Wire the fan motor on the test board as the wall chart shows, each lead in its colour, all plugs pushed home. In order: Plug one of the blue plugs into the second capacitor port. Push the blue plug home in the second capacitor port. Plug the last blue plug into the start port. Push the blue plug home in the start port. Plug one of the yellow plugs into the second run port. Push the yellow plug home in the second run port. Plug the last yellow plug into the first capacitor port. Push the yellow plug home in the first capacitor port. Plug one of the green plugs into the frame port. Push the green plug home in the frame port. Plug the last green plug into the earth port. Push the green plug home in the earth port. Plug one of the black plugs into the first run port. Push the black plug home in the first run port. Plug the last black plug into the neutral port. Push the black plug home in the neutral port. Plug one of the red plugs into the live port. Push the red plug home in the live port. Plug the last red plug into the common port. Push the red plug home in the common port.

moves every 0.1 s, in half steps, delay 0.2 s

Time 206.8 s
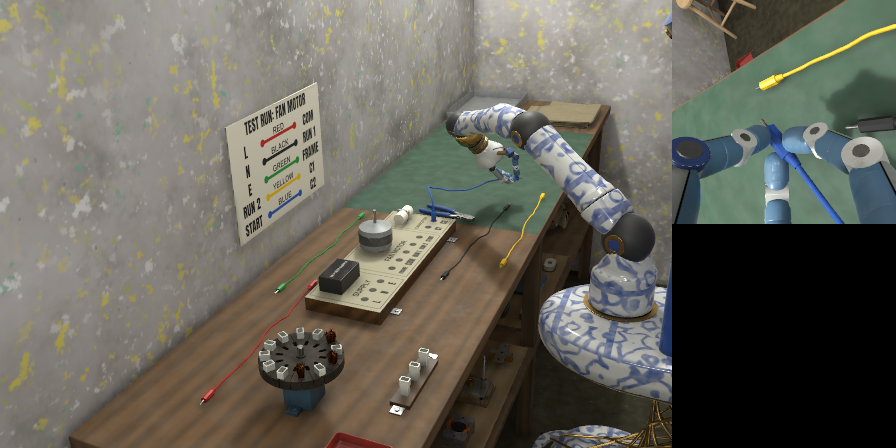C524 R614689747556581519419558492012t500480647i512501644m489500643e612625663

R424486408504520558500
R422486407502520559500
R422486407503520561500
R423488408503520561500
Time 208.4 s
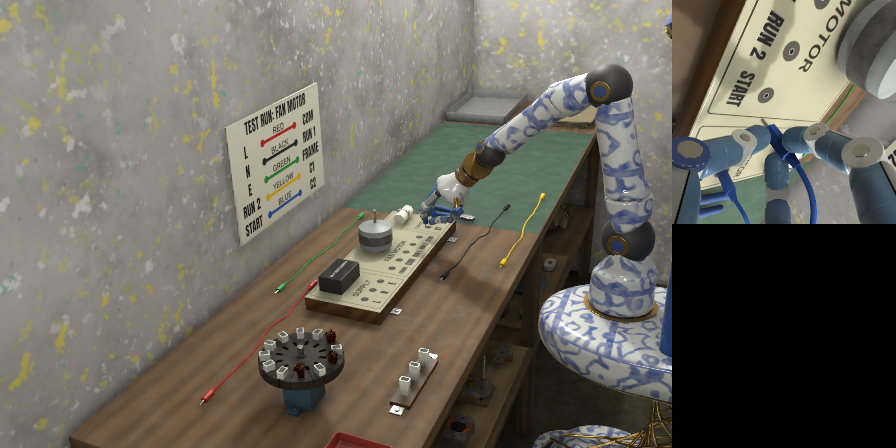C524 R548689681441575531432434532012t500480647i512501644m489500643e637595624

hold
R500500500
hold
hold
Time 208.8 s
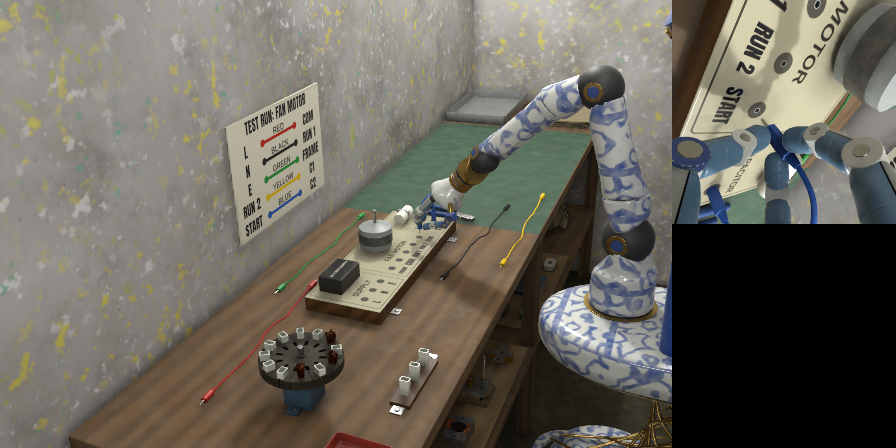C524 R546690681441574531433433532012t500480647i512501644m489500643e636595625

hold
hold
hold
R501498502
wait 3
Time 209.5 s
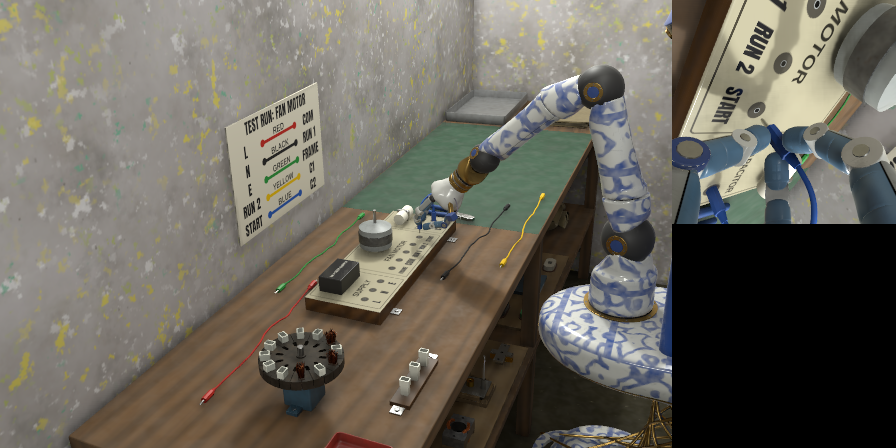C524 R546690681441574531433433532012t500480647i512501644m489500643e636595625

hold
R502504495499500498500
R502510490498500496500
R499510494
R496510502499500498500
R496508506
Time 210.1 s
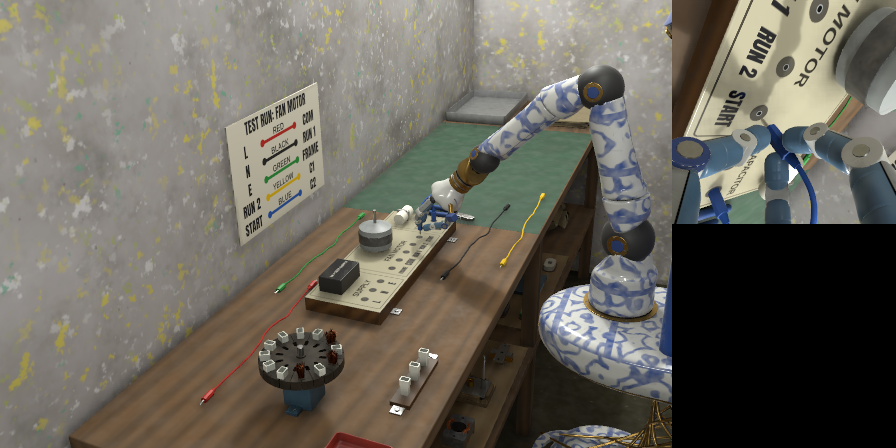C524 R546692680442575530432434533012t500480647i512501644m489500643e635595625

R496508506
R497506504
R500506500
R501506497
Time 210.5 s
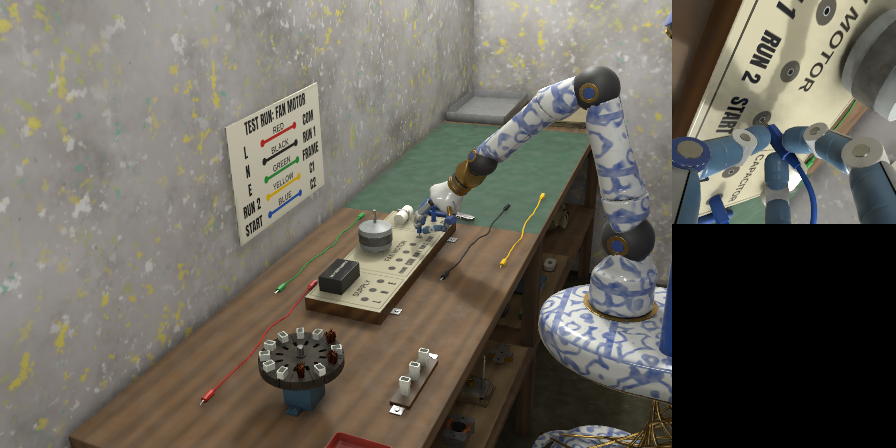C524 R546693681442576530432435533012t500480647i512501644m489500643e633596627

R503506496
R501506497
hold
hold
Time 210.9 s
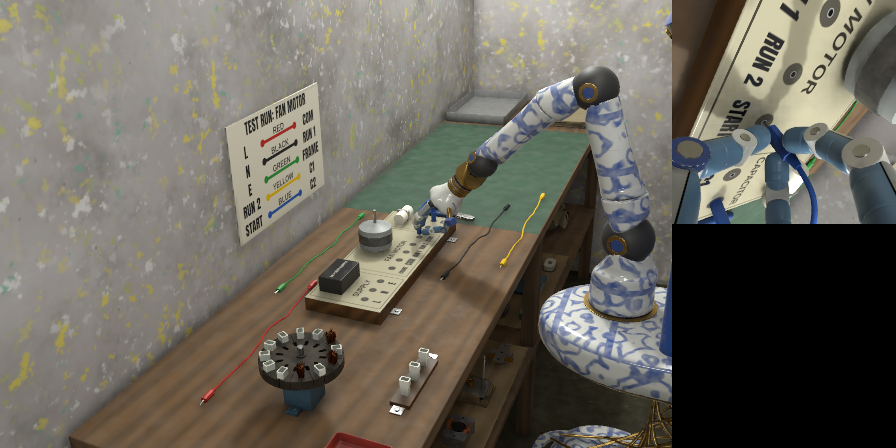C524 R546694681442576530432435533012t500480647i512501644m489500643e634596627

hold
R500508500
R500514500
R500516500498500501500
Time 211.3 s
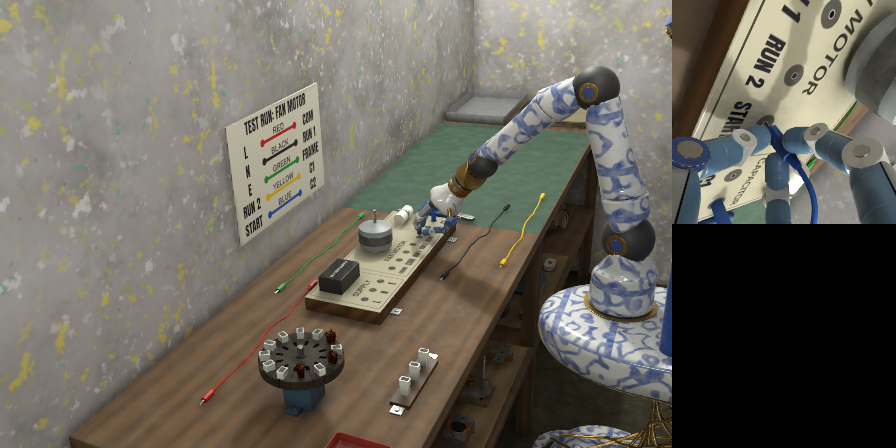C524 R546694681442576530432435533012t500480647i512501644m490500643e634596628

R500514500
hold
hold
hold
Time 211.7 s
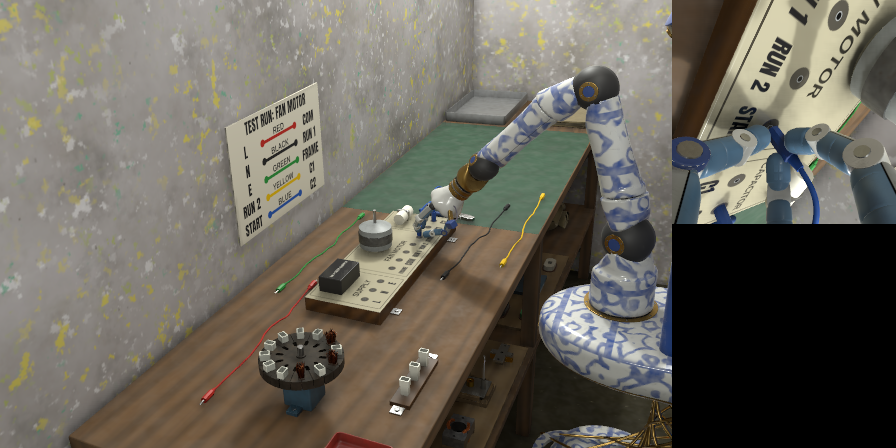C524 R546696681441575530432434533012t500480647i511503644m490501643e634596630

R497506499497500493500t500496500i510511503m488511504
R500500500494500487500i513513503m485514504e464500457
R497494499494500483500i514513503m484515504
R501492502492500479500t500498500i507504501m492507501
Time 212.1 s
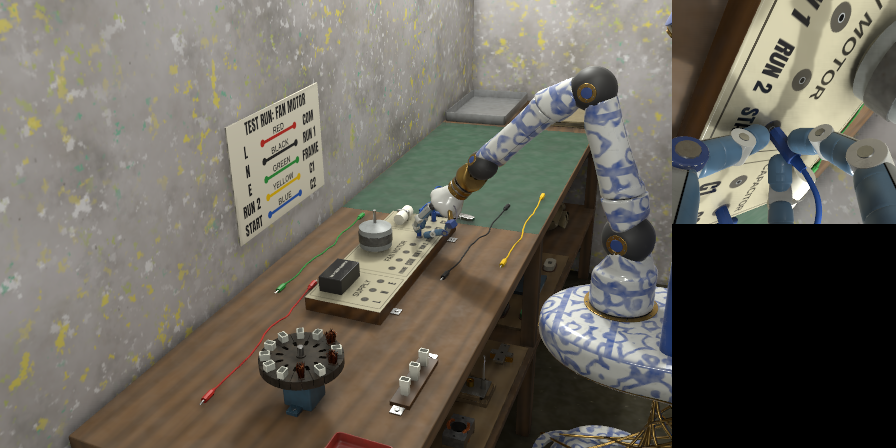C524 R546696680444578528430438535025t500478646i517510646m483509646e631597626

R502496504490500474500i500499500m500499500
R500498504486502471500i497497499m503497499
R497496504485502469500
R495494504485500469500m502499500
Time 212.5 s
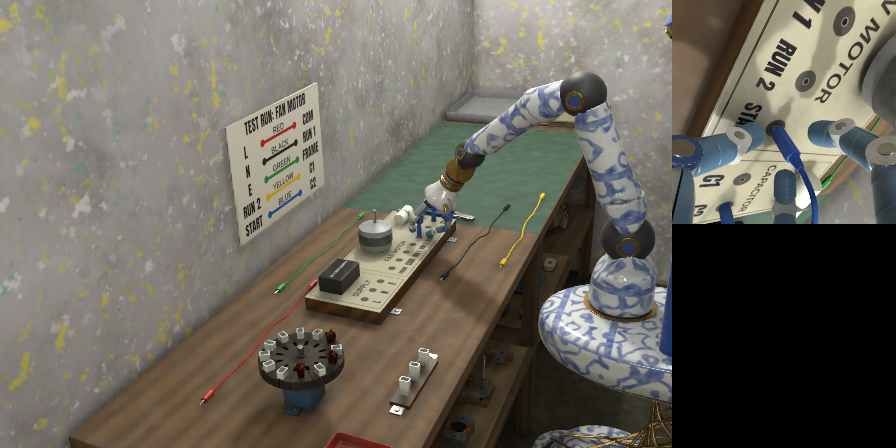C524 R546695680458588521421453539036t500476646i523514647m477514647e624598622

R493494503485500469500
R493492503485500469500i500499500
R495494503489500477500
R496498502493500486500
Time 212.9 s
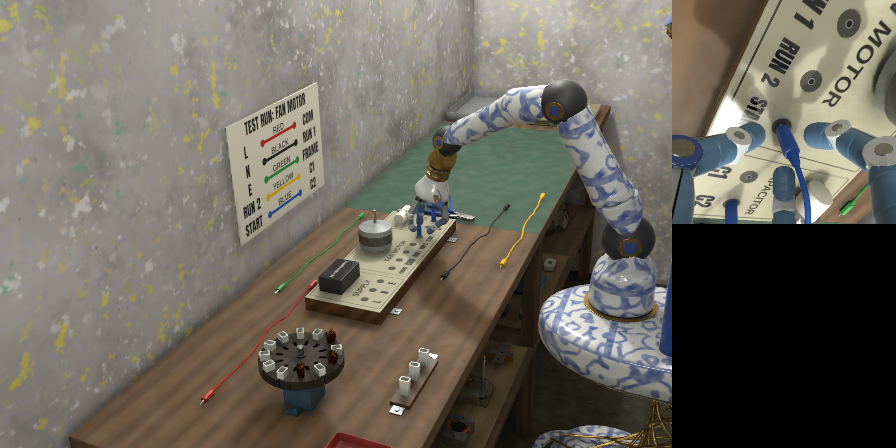C524 R546694681479597510413476543034t500476646i521513646m479512647e613603624

R498498501497500493500
hold
R500500500
hold
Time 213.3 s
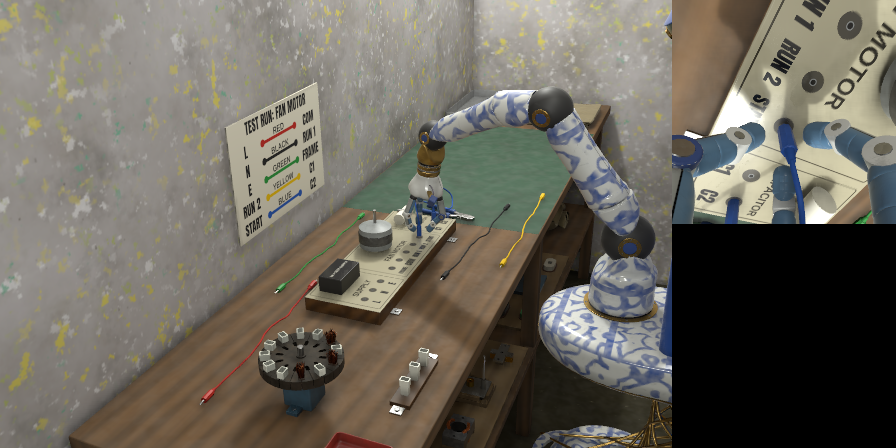C524 R545694681486599507411484544033t500476646i522512646m479512647e610605626

hold
hold
R496502500497500495500t500505500i496498500m505497500
R491504500495500489500t500511500i491495500m510494500
R494504501496500491500t500512500i490495500m511494500
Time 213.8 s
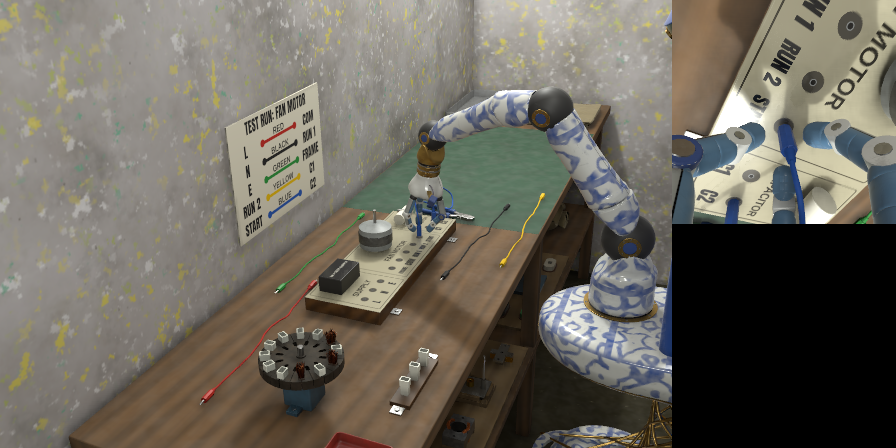C524 R545694681487599506411486544032t500477646i521512646m480512647e609606626

R498502501t500505500i492495500m505497499
Rt500504500i496498500m504498499
Rt500504498i495497497m506497497
Rt500510495i489494493m513493493
